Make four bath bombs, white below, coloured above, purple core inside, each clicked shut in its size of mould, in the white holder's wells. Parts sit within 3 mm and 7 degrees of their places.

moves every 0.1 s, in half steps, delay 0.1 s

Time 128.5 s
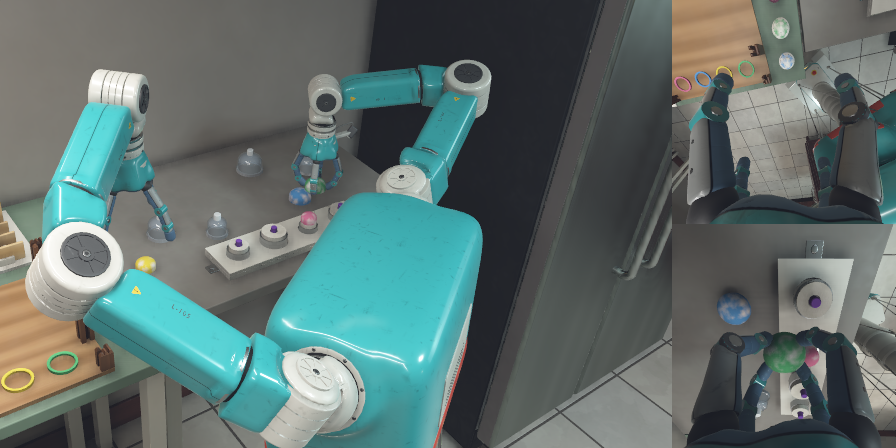C535 R515730618499600501488501401040t500474623i526500623m500528624r473500623e587667616 L438681497500600501533499594126t500573623i573500623m500427623r427500623e440651429

R553498496e550500467
R532498498
R514500500
R506498501
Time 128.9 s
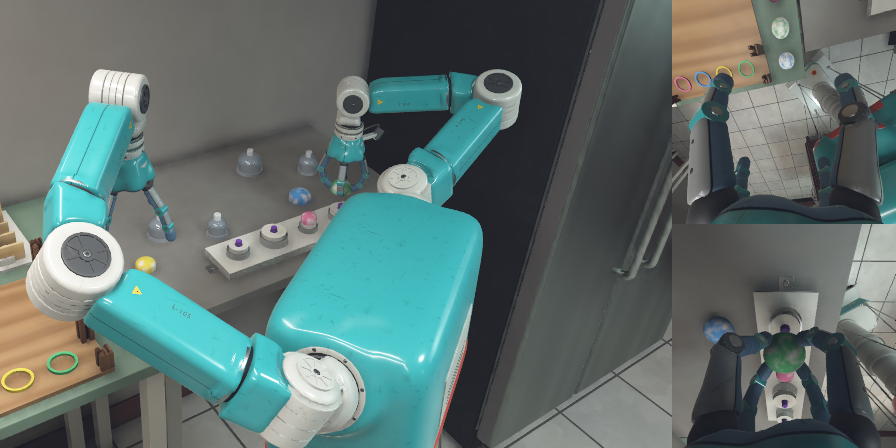C535 R527729617499600501488501401040t500474623i526500623m500528624r473500623e599667608 L438681497500600501533499594126t500573623i573500623m500427623r427500623e440651429

hold
hold
R498520501
R498540501497500499500
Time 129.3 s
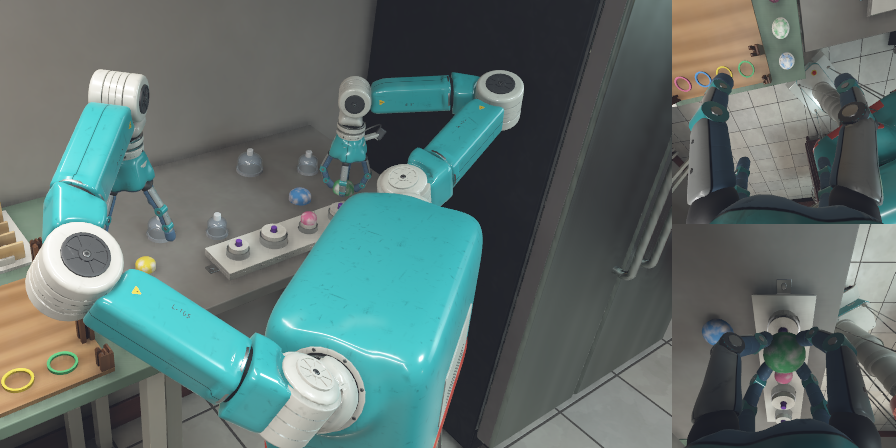C535 R527729617499600501488501401040t500474623i526500623m500528624r473500623e599667608 L438681497500600501533499594126t500573623i573500623m500427623r427500623e440651429

R500542500
R500534500
R502526499
R502518499
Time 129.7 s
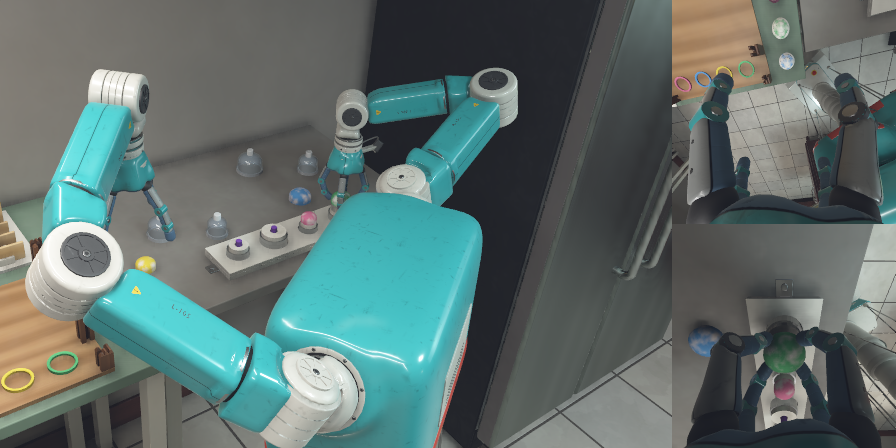C535 R527737618500600500488500401040t500474623i526500623m500528624r473500623e597666610 L438681497500600501533499594126t500573623i573500623m500427623r427500623e440651429

R502510499
R500504500
hold
hold
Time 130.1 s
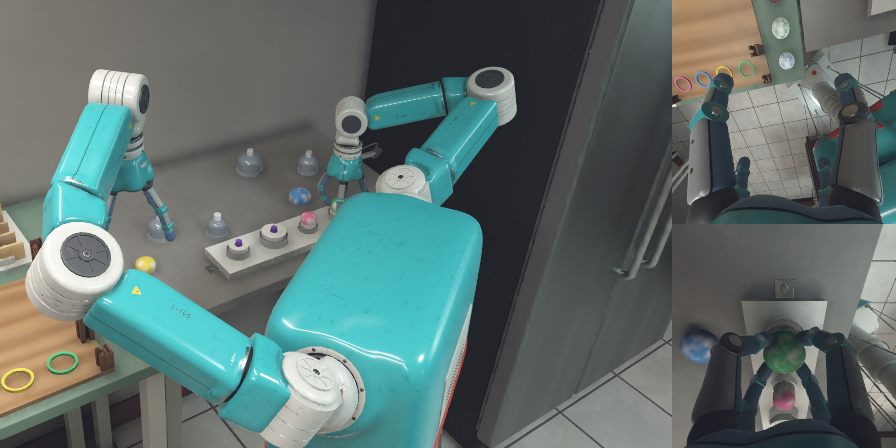C535 R527741617499600500488500401040t500474623i526500623m500528624r473500623e596666610 L438681497500600501533499594126t500573623i573500623m500427623r427500623e440651429

Rt500510496i488500495m500485495r513500495
Rt500503499i496500499m500495499r504500499
R502496499t500499500i501500500m500501500r499500500
R502494499t500498500i502500500m500502500r498500500
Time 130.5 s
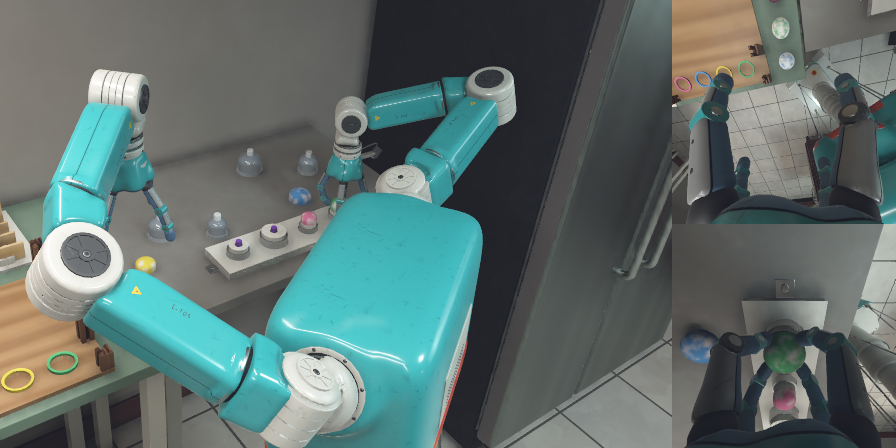C535 R527741618499600500488500401041t500474623i527500623m500528624r473500623e596666610 L438681497500600501533499594126t500573623i573500623m500427623r427500623e440651429

R500486500t500497500i503500500m500503500r497500500
R498474501t500496500i504500500m500504500r496500500
R493456507t500488500i511500500m500511499r489500500
R483446518t500483500i517500500m500516499r483500500
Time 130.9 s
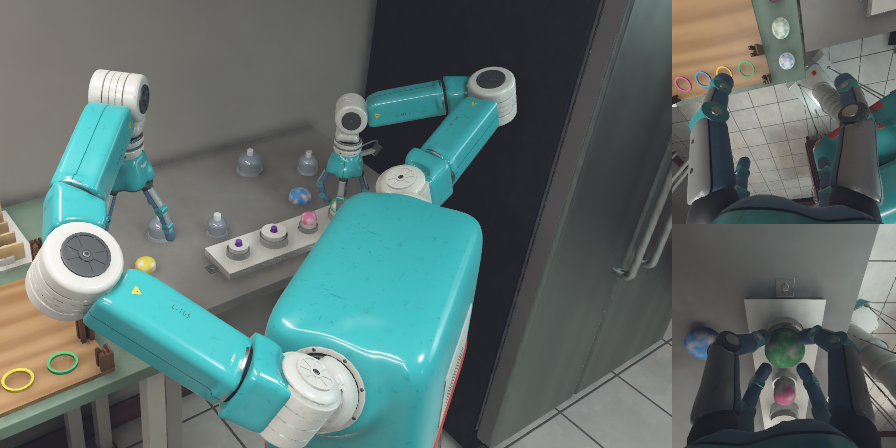C535 R527738618499600500488500401047t500471624i530500623m500531624r469500623e596666610 L438681497500600501533499594126t500573623i573500623m500427623r427500623e440651429

R459460539i514500500r486500500
R438486558
R429514567i504500500
R434532563m500501500
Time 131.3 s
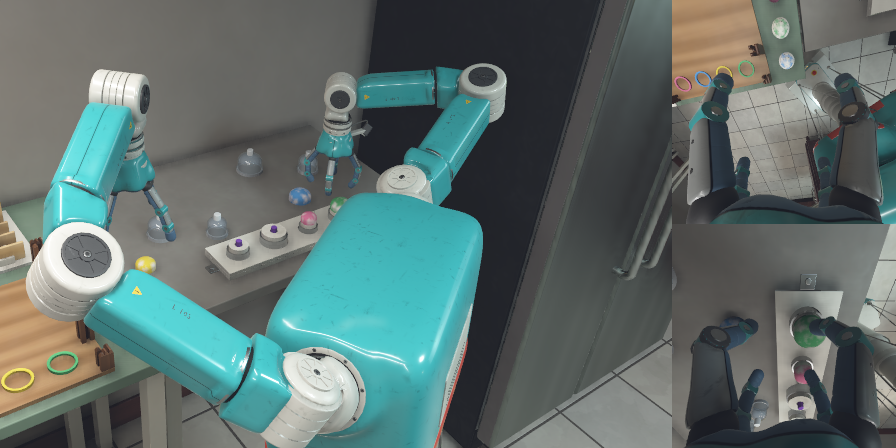C535 R518731626499600500488499401078t500455624i545500623m500546623r455500623e589667615 L438681497500600501533499594126t500573623i573500623m500427623r427500623e440651429

R448542552503502501500
R459542539
R472532526
R486520514
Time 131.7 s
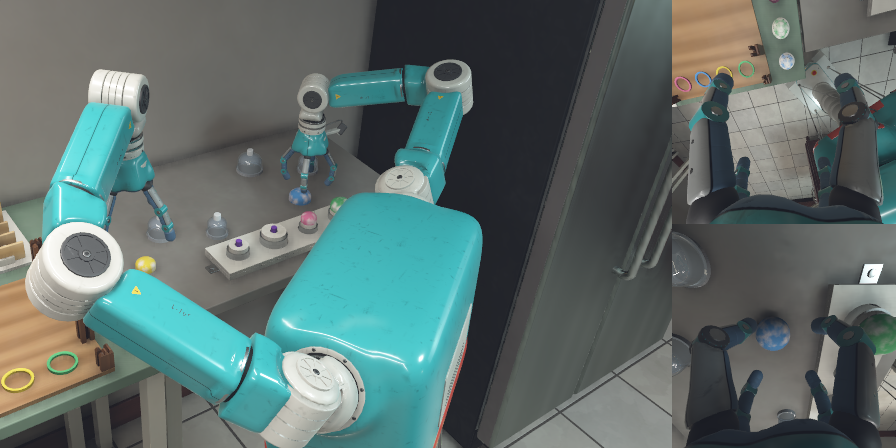C535 R506739637500600500487500401079t500454624i546500623m500547623r453500623e575670622 L438681497500600501533499594126t500573623i573500623m500427623r427500623e440651429

R496508505
hold
R502498499
hold
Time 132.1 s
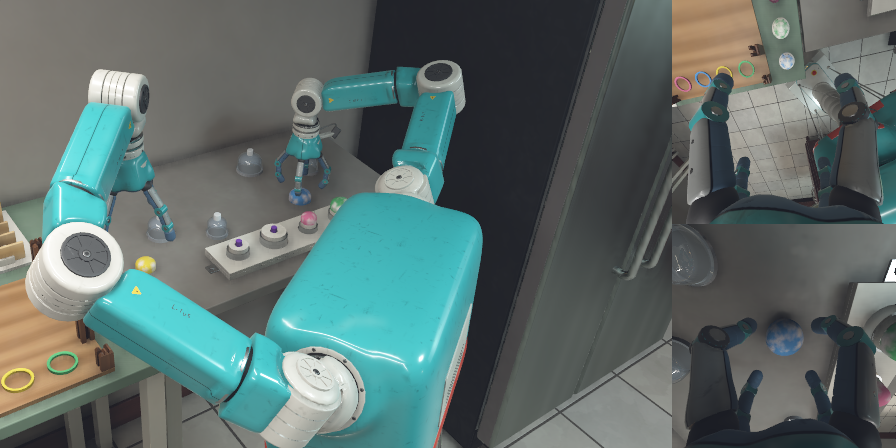C535 R504742639499600500487500401079t500454624i546500623m500547623r453500623e572671623 L438681497500600501533499594126t500573623i573500623m500427623r427500623e440651429

R502500499t500504500i496500500m500496500r504500500
R502514499500498500500t500505500i495500500m500495500r505500500
R502532499m500495500
R502536499t500505500i495500500m500495500r505500500
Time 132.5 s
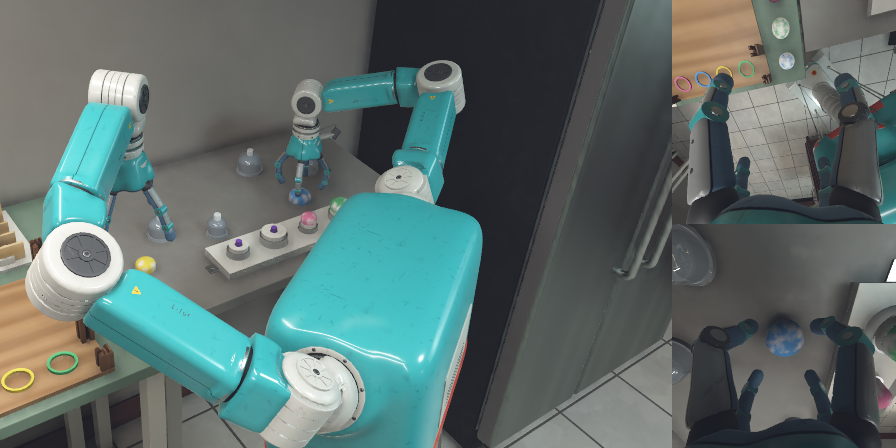C535 R504744639499600500488500401074t500457624i544500623m500544623r456500623e572671624 L438681497500600501533499594126t500573623i573500623m500427623r427500623e440651429

R502530499t500505500i495500500m500495500r505500500
R502518499t500505500i495500500m500495500r505500500
R500510500t500506500i495500500m500495500r505500500
R500504500t500506500i495500500m500495500r505500500
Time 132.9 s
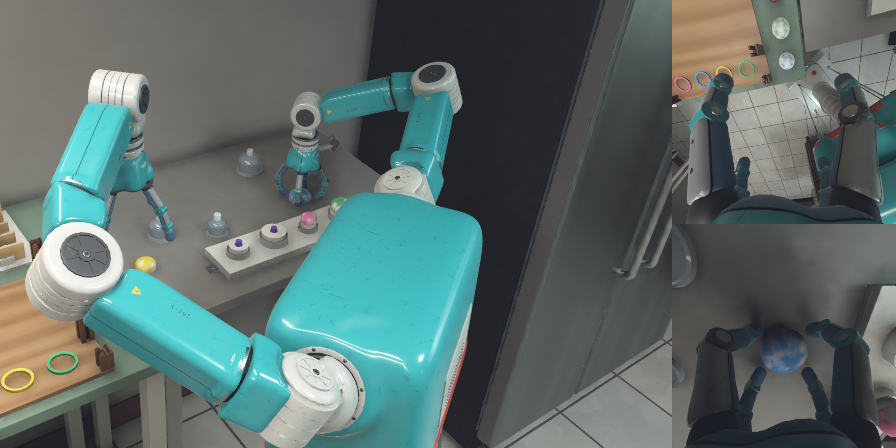C535 R504751639499600500488500401063t500462624i539500623m500539623r461500623e570672624 L438681497500600501533499594126t500573623i573500623m500427623r427500623e440651429

Rt500506500i495500500m500495500r505500500
Rt500506500i495500500m500495500r506500500
Rt500506500i494500500m500495500r506500500
Rt500506500i495500500m500495500r506500500
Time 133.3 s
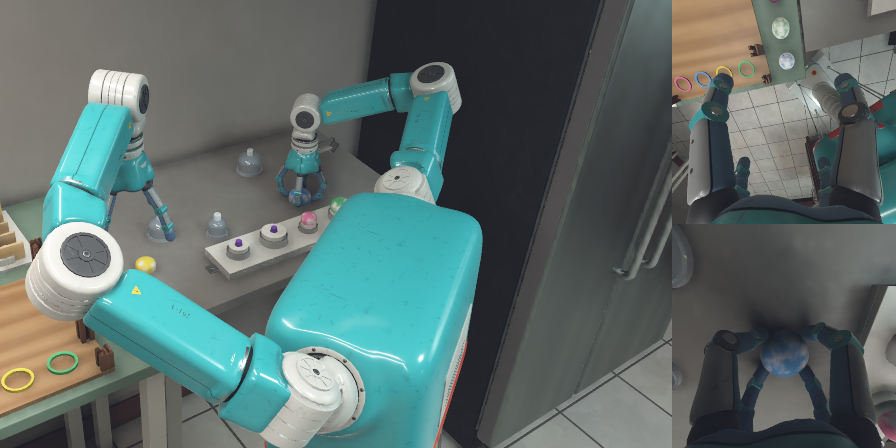C535 R504752639500600500488500401051t500469624i533500623m500534623r466500623e570673625 L438681497500600501533499594126t500573623i573500623m500427623r427500623e440651429

Rt500501500i494500500m500500499r501500500
Rt500506498i494500498m500493498r507500498
R502496499t500510496i487500496m500486496r513500496
R502486499t500514494i483500493m500481494r519500493
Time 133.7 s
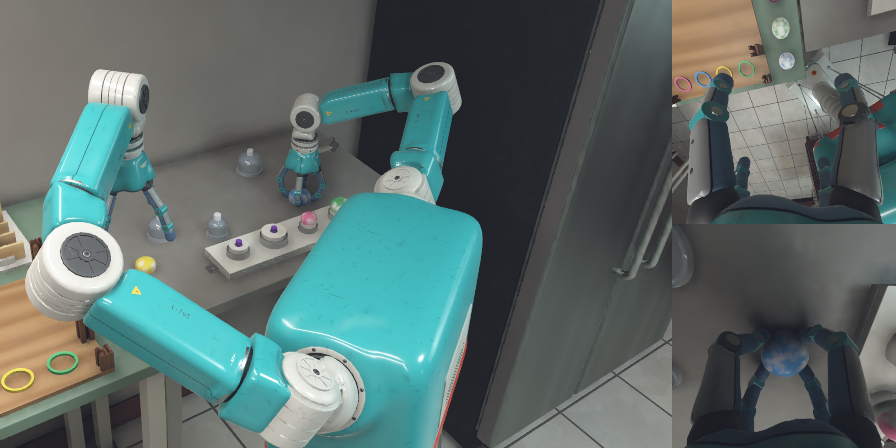C535 R504751639499600500488500401049t500471624i531500624m500533623r468500624e570673624 L438681497500600501533499594126t500573623i573500623m500427623r427500623e440651429

R501472494
R496458476
R491446453
R484442429
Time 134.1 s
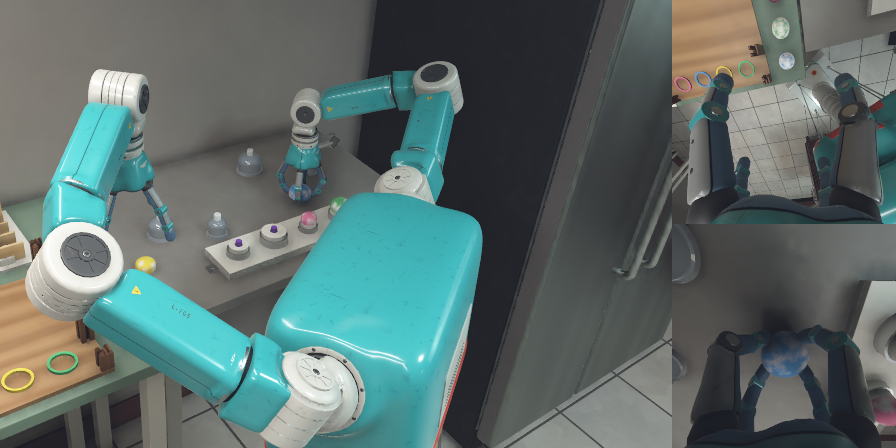C535 R503747637499600500488500401046t500472623i530500623m500532623r470500623e571671624 L438681497500600501533499594126t500573623i573500623m500427623r427500623e440651429

R480444412
R477450405
R478458402
R477464400
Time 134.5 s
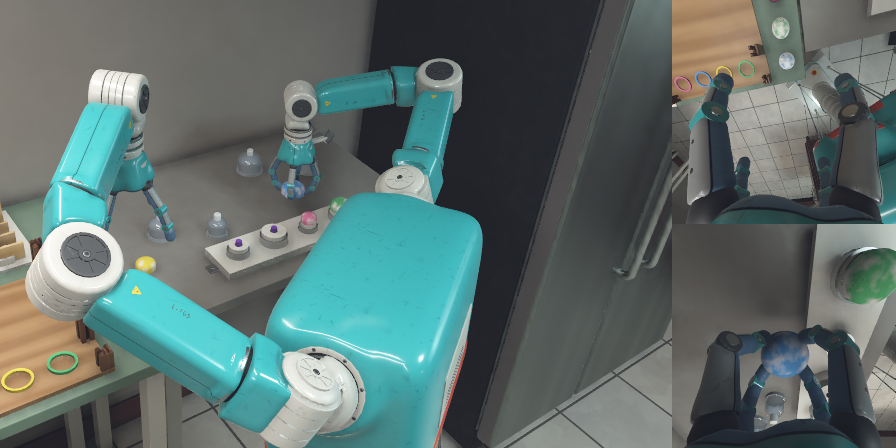C535 R499735619499600501488501401046t500472623i530500623m500532623r470500623e571670624 L438681497500600501533499594126t500573623i573500623m500427623r427500623e440651429

R477468400e451492506
R478476406
R483484420
R489494445
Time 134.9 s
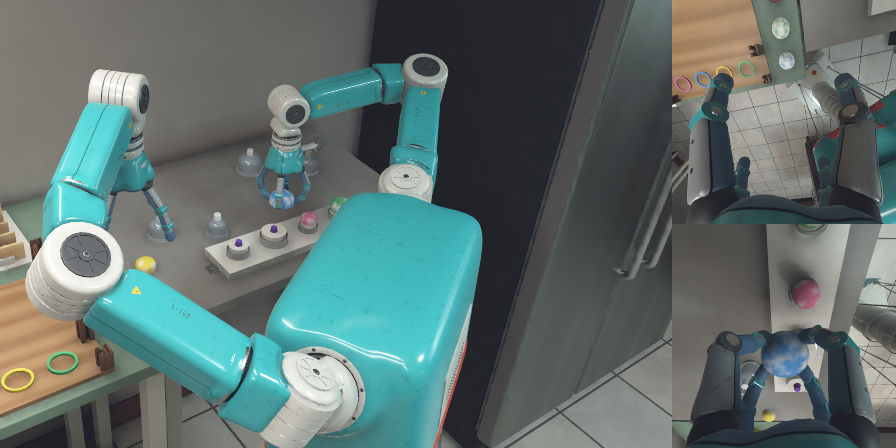C535 R494729598499600501488501401046t500472623i530500623m500532623r470500623e561669625 L438681497500600501533499594126t500573623i573500623m500427623r427500623e440651429

R494498466
R498498482
hold
hold
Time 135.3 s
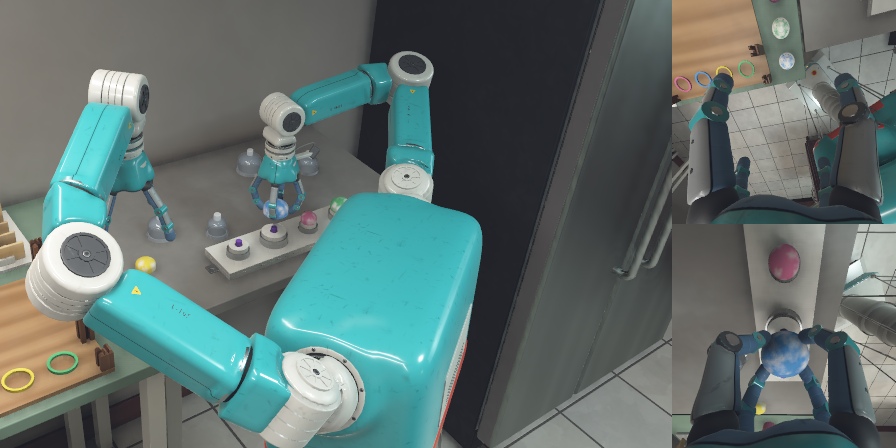C535 R492729590499600501488501401046t500472623i530500623m500532623r470500623e554669625 L438681497500600501533499594126t500573623i573500623m500427623r427500623e440651429

hold
R502520503
R501542504
R502544503
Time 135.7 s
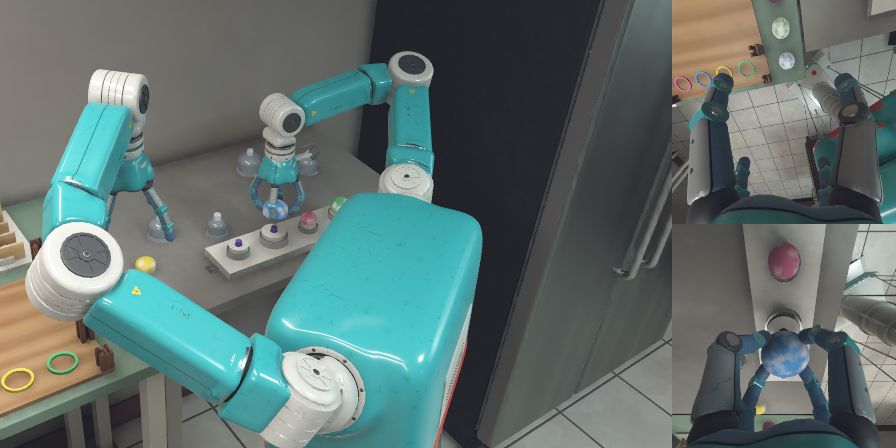C535 R492730590499600501488501401046t500472623i530500623m500532623r470500623e554669626 L438681497500600501533499594126t500573623i573500623m500427623r427500623e440651429

R501534502
R502524499
R502518499
R502512499t500512496i484501494m499482494r517501494
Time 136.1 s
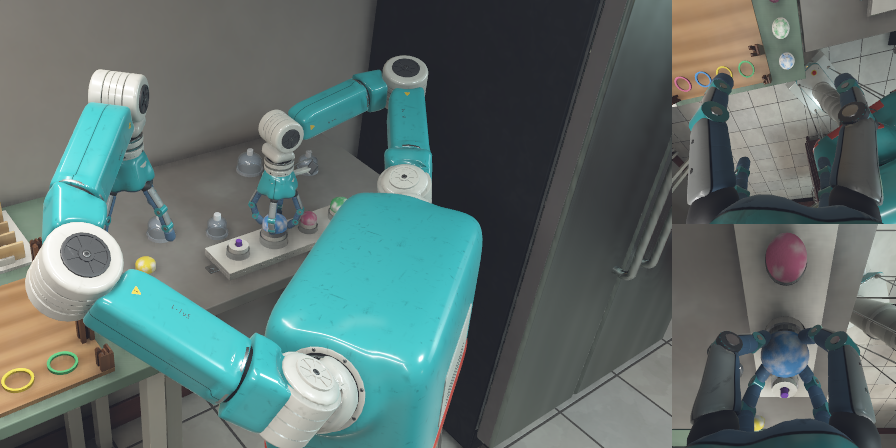C535 R492739590499600501488500401046t500472623i530500623m500532623r470500623e553672626 L438681497500600501533499594126t500573623i573500623m500427623r427500623e440651429

R502506499i484501494m499482494r517501494
Ri484501494m499482494r518501494
Ri484501494m499482494r517501494
Ri484501494m499482494r517501493
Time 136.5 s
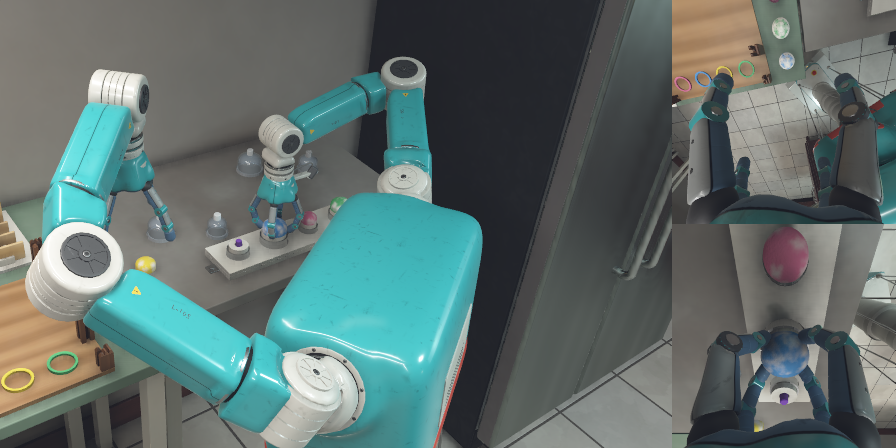C535 R492741590499600501488501401046t500472623i530500623m500532623r470500623e553672627 L438681497500600501533499594126t500573623i573500623m500427623r427500623e440651429

Ri484501494m499482494r517501493
Rt500509497i488501496m499486496r513501496
Rt500503499i496500499m500495499r505500499
R500496500t500499500i501500500m500501500r499500500
R500494500t500498500i502500500m500502500r498500500
R500492500t500497500i503500500m500503500r497500500
R502484499t500496500i504500500m500504500r496500500
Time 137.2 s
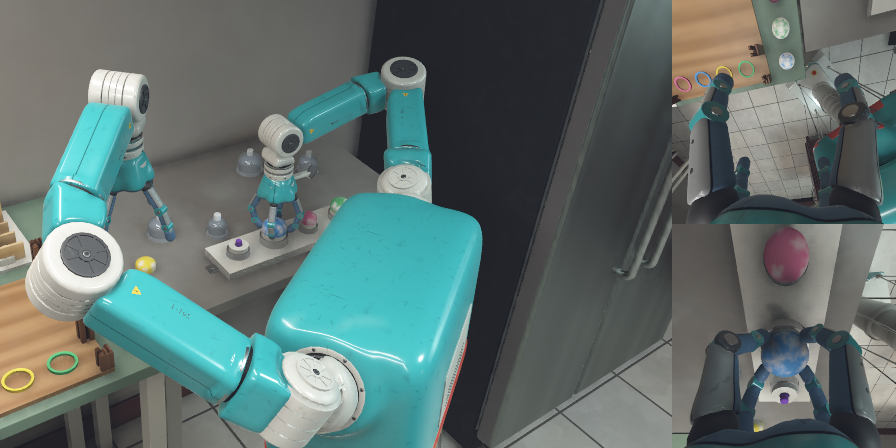C535 R492741590499600501488501401051t500470623i532500623m500534623r468500623e553672627 L438681497500600501533499594126t500573623i573500623m500427623r427500623e440651429

R502474499t500490500i509500500m500509500r491500500
R495456496i507500500m500507500r493500500
R480442492m500503500
R450456478
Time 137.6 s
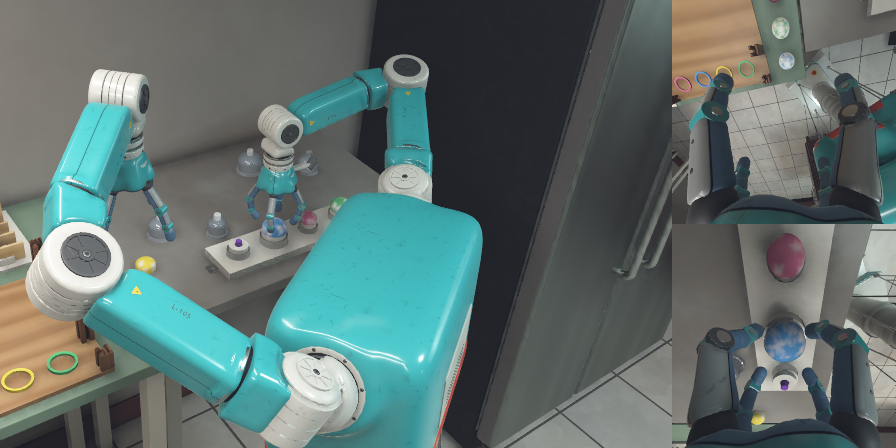C535 R491734590499600501488501401067t500461623i539500623m500541623r461500623e553671626 L438681497500600501533499594126t500573623i573500623m500427623r427500623e440651429

R422480466
R406498459i501500500e388504483
R405506458
R406512457
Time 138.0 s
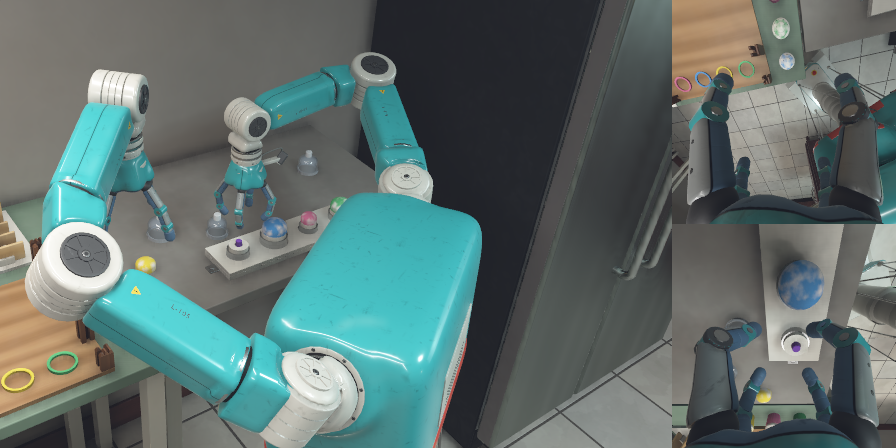C535 R473730583500600500488500401067t500460623i540500623m500541623r460500623e536671624 L438681497500600501533499594126t500573623i573500623m500427623r427500623e440651429

R407516458
R406518459
R407520458
R410524459
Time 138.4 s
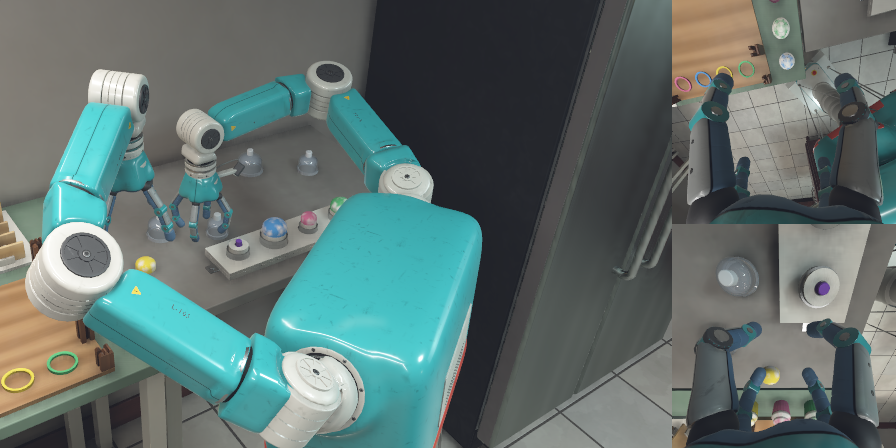C535 R452734574500600500488500401067t500460623i540500623m500541623r460500623e514674617 L438681497500600501533499594126t500573623i573500623m500427623r427500623e440651429

R411528461
R422528466
R435526471
R456520481
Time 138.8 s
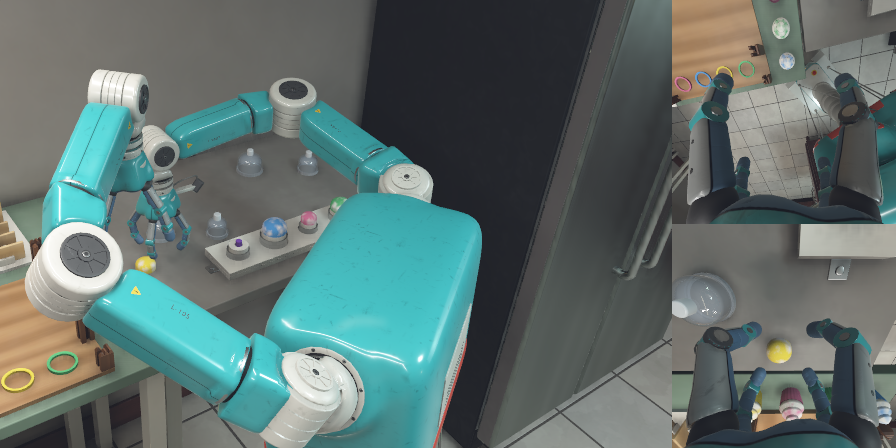C535 R434740566500600500488500401067t500460623i540500623m500541623r460500623e497680605 L438681497500600501533499594126t500573623i573500623m500427623r427500623e440651429

R476514489
R492506496
hold
R502496499
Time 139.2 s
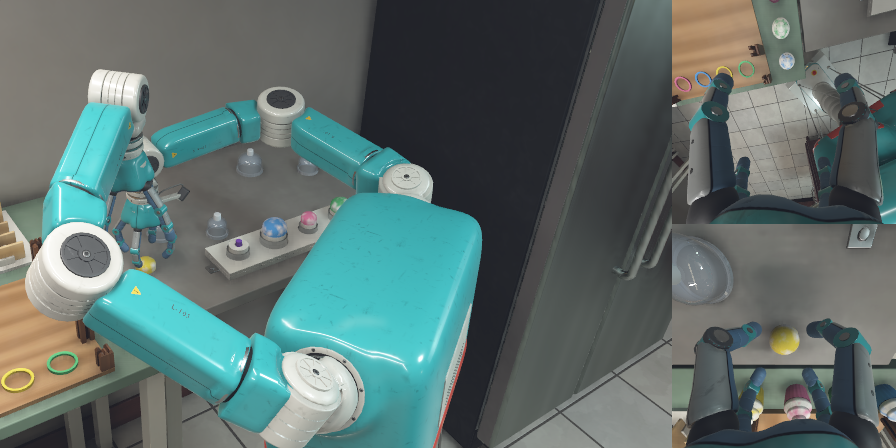C535 R429743564499600500488500401067t500460623i540500623m500541623r460500623e491683600 L438681497500600501533499594126t500573623i573500623m500427623r427500623e440651429

hold
R502498499t500505500i496500500m500496500r504500500
R502510499i495500500m500495500r505500500
R502522499t500505500m500495500r505500500
R500528500t500506500i495500500m500495500r505500500
R500526500t500506500i495500500m500495500r505500500
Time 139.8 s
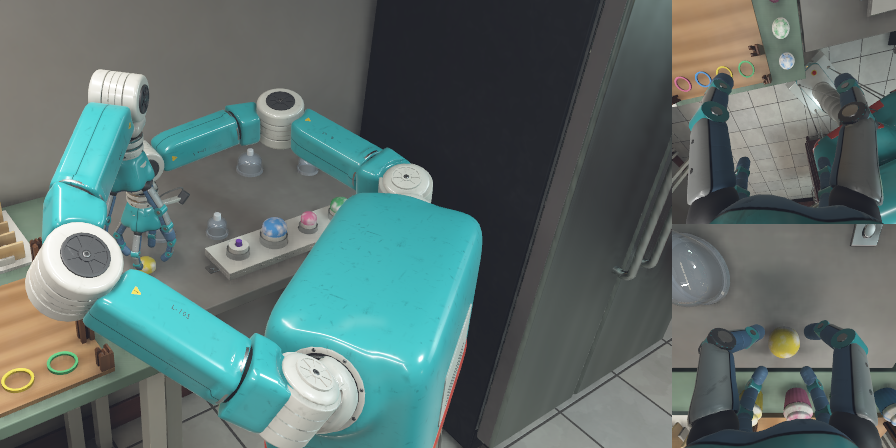C535 R429746564500600500488500401059t500464623i537500623m500537623r464500623e491684600 L438681497500600501533499594126t500573623i573500623m500427623r427500623e440651429

R502518499t500506500i495500500m500495500r505500500
R502510499t500506500i495500500m500495500r505500500
Rt500506500i495500500m500495500r505500500
Rt500506500i495500500m500495500r505500500
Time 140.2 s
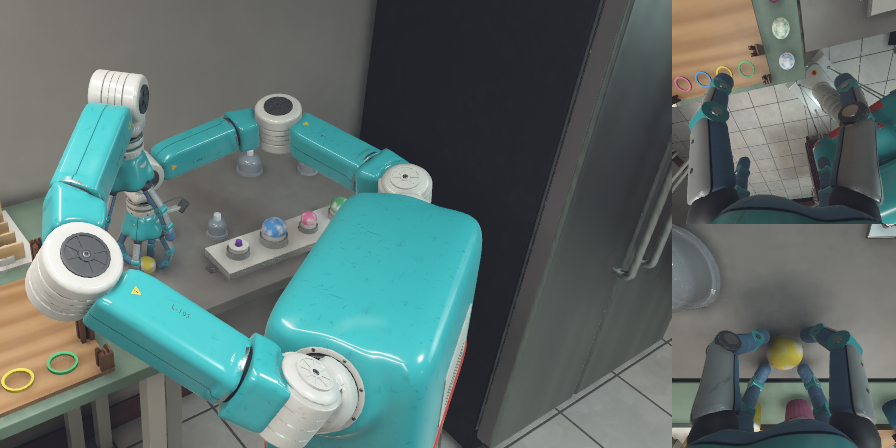C535 R428751564499600500488500401047t500471623i531500623m500531623r469500623e491687599 L438681497500600501533499594126t500573623i573500623m500427623r427500623e440651429

Rt500506500i495500500m500495500r505500500
Rt500506500i495500500m500495500r505500500
Rt500501500i495500500m500499500r505500500
Ri498500500r501500500
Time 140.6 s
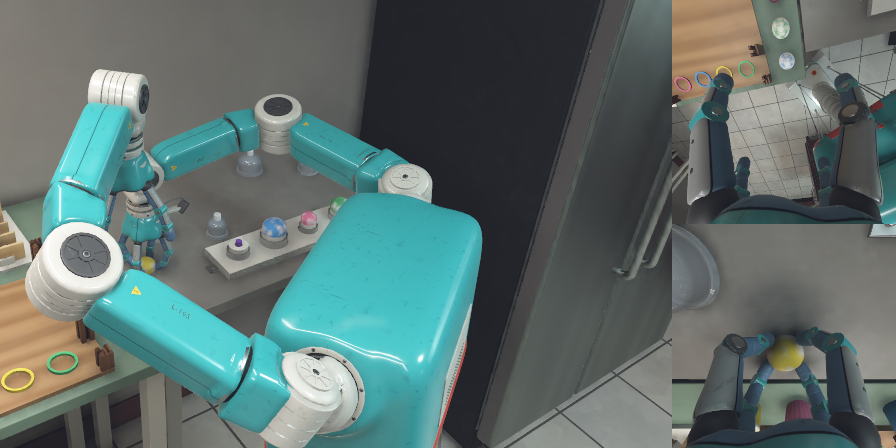C535 R428751564499600500488500401037t500477624i526500623m500528624r474500623e491687599 L438681497500600501533499594126t500573623i573500623m500427623r427500623e440651429

Rt500506497i494500497m500492497r507500497
Rt500512495i488500495m500485495r513500495
R503488501t500514494i483500493m500481493r517500493
R507474500
R521458503m500482493r516500493
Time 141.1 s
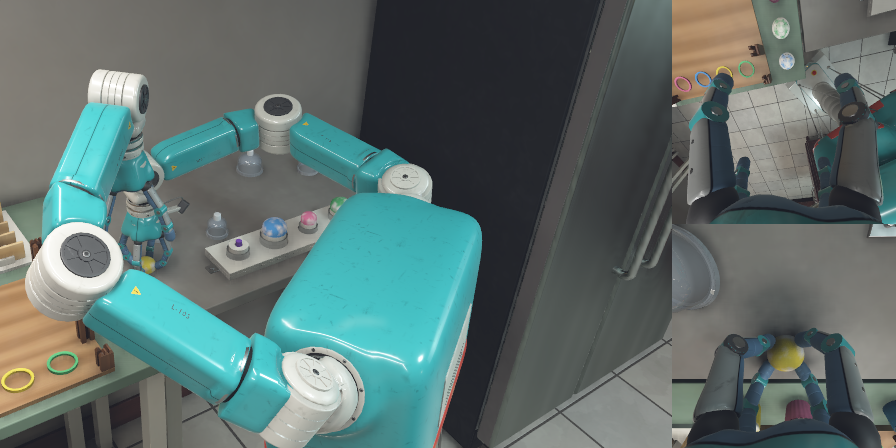C535 R429750564499600500488500401035t500478623i524500623m500527623r476500623e491686600 L438681497500600501533499594126t500573623i573500623m500427623r427500623e440651429

R540448509
R563444518
R580444523e559458549
R592450526e569456550
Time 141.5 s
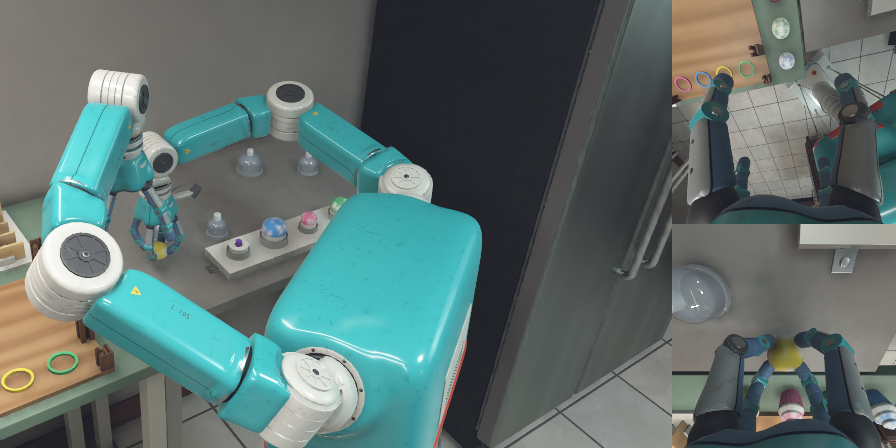C535 R437741566499600500488500401034t500478623i524500623m500526623r476500623e497680606 L438681497500600501533499594126t500573623i573500623m500427623r427500623e440651429

R594456526e572466546
R596464525
R596470525
R587478522
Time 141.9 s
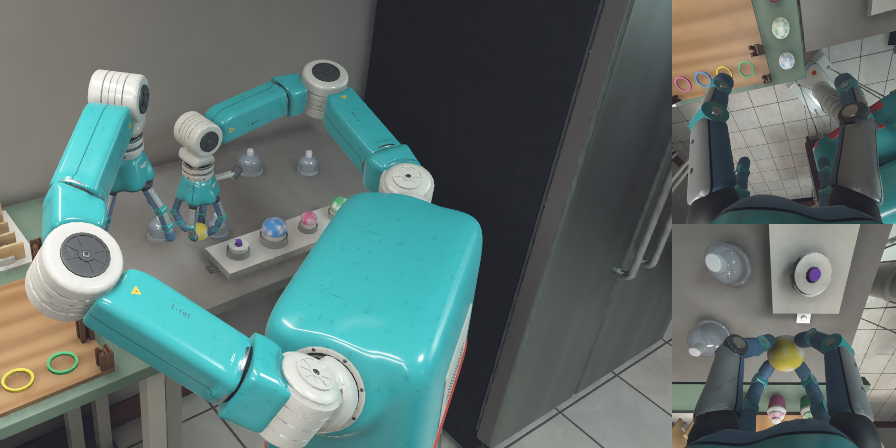C535 R457732571499600501488500401034t500478623i524500623m500526623r476500623e513672616 L438681497500600501533499594126t500573623i573500623m500427623r427500623e440651429

R573486519
R552494513
R532498508
R515498504
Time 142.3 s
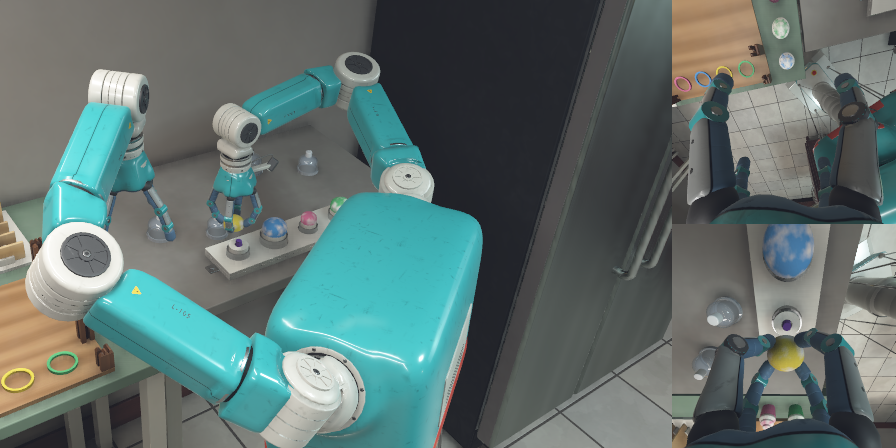C535 R472729575499600501488500401034t500479623i524500623m500526623r476500623e528670622 L438681497500600501533499594126t500573623i573500623m500427623r427500623e440651429

hold
hold
hold
R500522500
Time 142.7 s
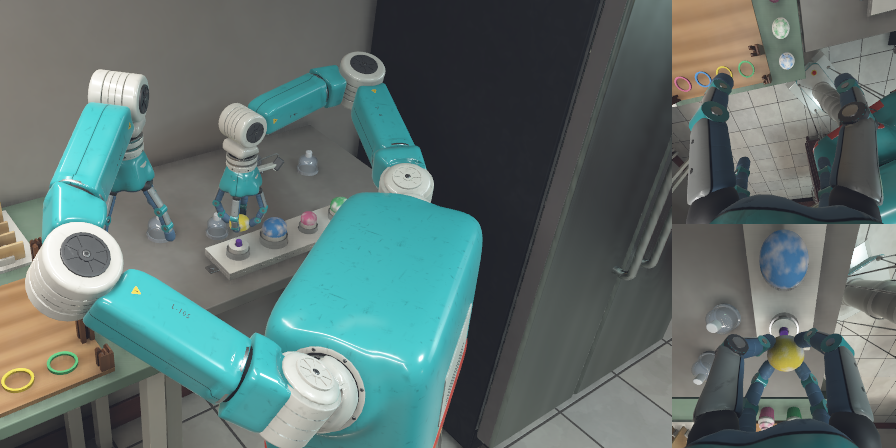C535 R474729576499600500488500401034t500479623i524500623m500526623r476500623e529670623 L438681497500600501533499594126t500573623i573500623m500427623r427500623e440651429

R498542501
R500544500
R500534500
R502524499
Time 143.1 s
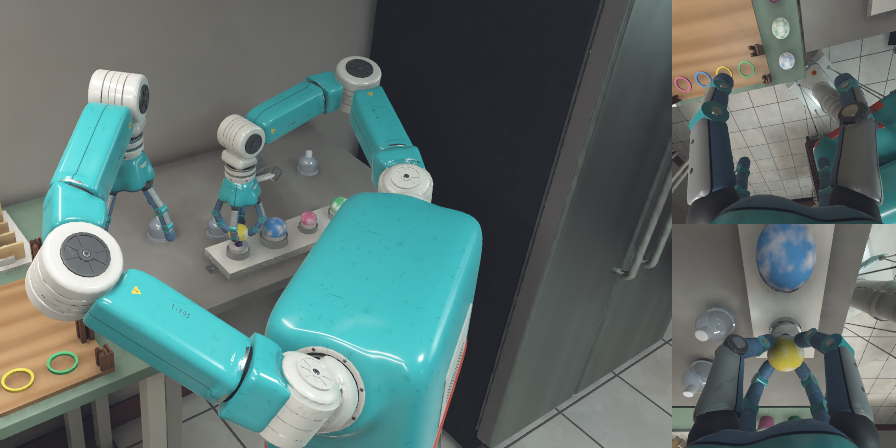C535 R474736576499600500488500401034t500479623i524500623m500526623r476500623e528673623 L438681497500600501533499594126t500573623i573500623m500427623r427500623e440651429

R502518499
R502512499
R503506501
hold
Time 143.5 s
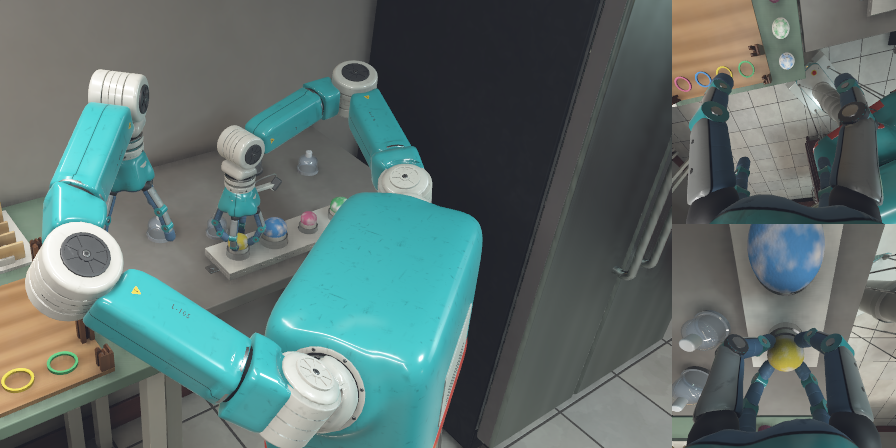C535 R474741576499600500488500401034t500479623i524500623m500526623r476500623e527675623 L438681497500600501533499594126t500573623i573500623m500427623r427500623e440651429

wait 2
Rt500506498i492500497m500491497r508500497
Rt500499500i499500500m500499500r501500500
R500496500t500498500i501500500m500501500r499500500
R500492500t500498500i503500500m500503500r497500500
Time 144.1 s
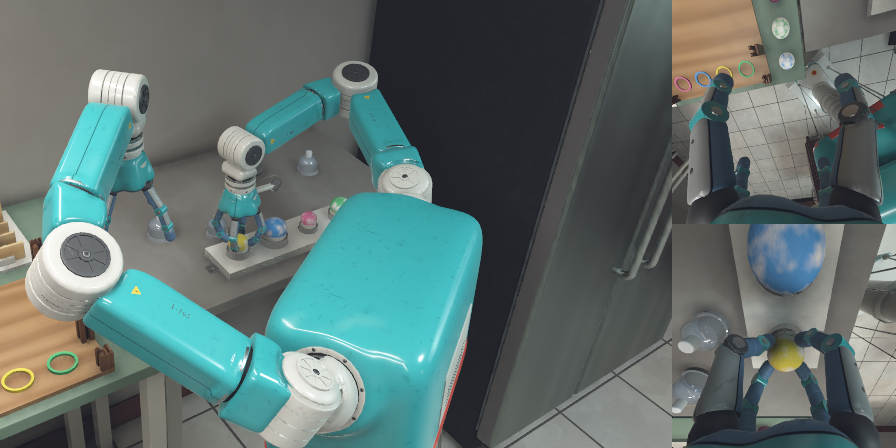C535 R474742576499600501488500401036t500478623i525500623m500527623r475500623e527676623 L438681497500600501533499594126t500573623i573500623m500427623r427500623e440651429

R502486499t500497500i504500500m500504500r496500500
R500476500t500494500i505500500m500505500r495500500
R486462504i503500500m500502500r497500500
R469456511m500499500
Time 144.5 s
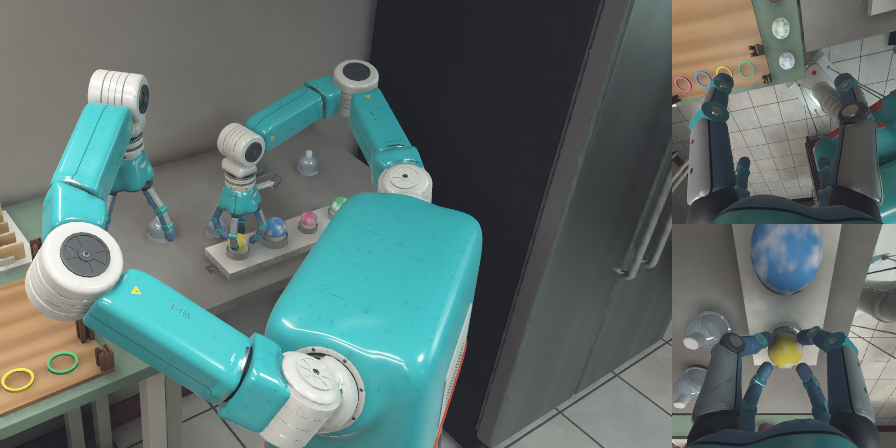C535 R474739577499600501488501401044t500474624i529500623m500531623r472500623e528675623 L438681497500600501533499594126t500573623i573500623m500427623r427500623e440651429

R444464521e471488486
R421478529e456496481
R410490534
R408500535
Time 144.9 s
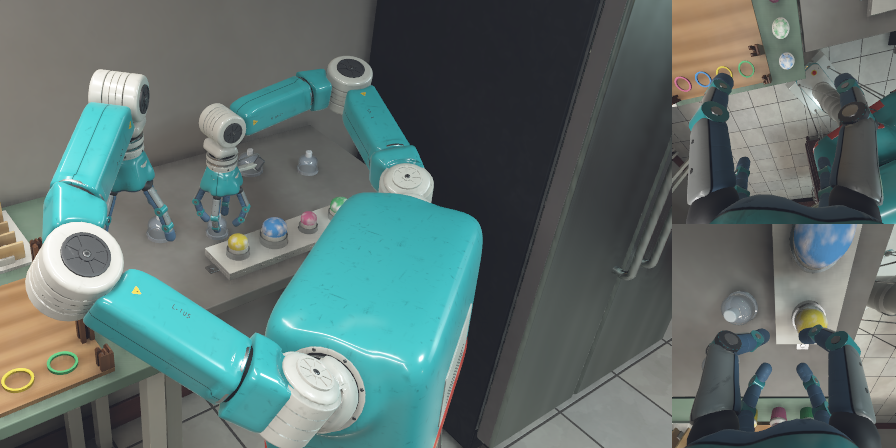C535 R462732581499600500488500401047t500470624i530500623m500530623r470500623e522672621 L438681497500600501533499594126t500573623i573500623m500427623r427500623e440651429

R410504534
R411506533503500501500
R423508529
R437508525
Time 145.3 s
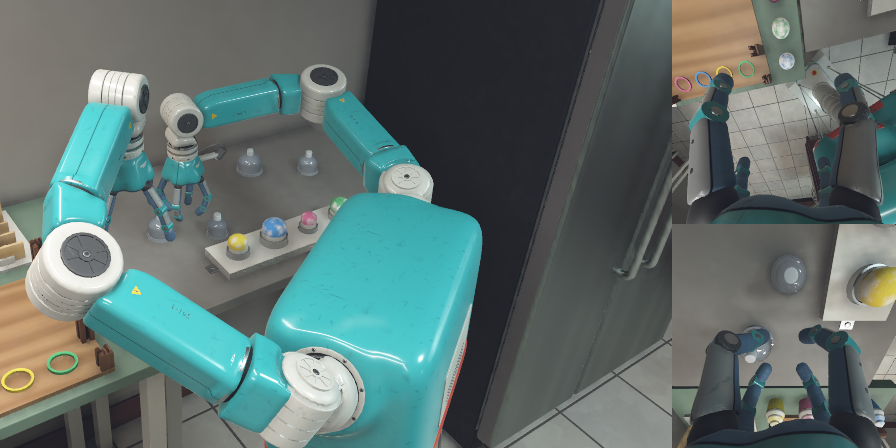C535 R442733588500600500488500401046t500470624i530500623m500530623r470500623e509676614 L438681497500600501533499594126t500573623i573500623m500427623r427500623e440651429

R456506517
R473502511
R489500505
hold
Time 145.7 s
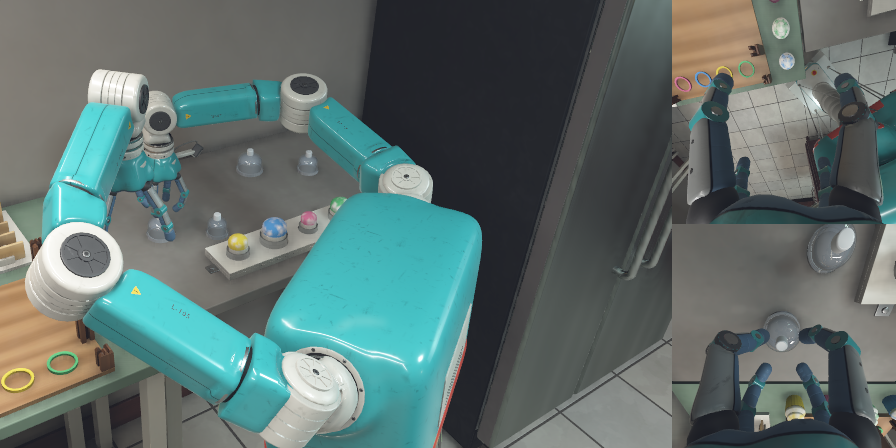C535 R431735592500600501488501401046t500470624i530500623m500530623r470500623e501679609 L438681497500600501533499594126t500573623i573500623m500427623r427500623e440651429

hold
hold
hold
R502510499t500505500i496500500m500495500r504500500
R504524499498500501500t500506500i495500500r505500500
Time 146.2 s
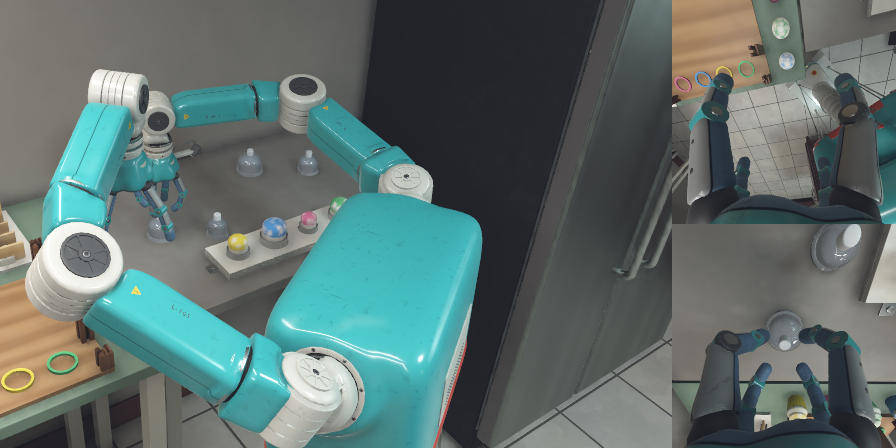C535 R431735593500600501488501401046t500470624i530500623m500530623r470500623e501679609 L438681497500600501533499594126t500573623i573500623m500427623r427500623e440651429

R504526499t500506500m500494500
R502516499t500506500i495500500m500494500r505500500
R502508499t500506500i495500500m500494500r505500500
Rt500506500i495500500m500494500r505500500
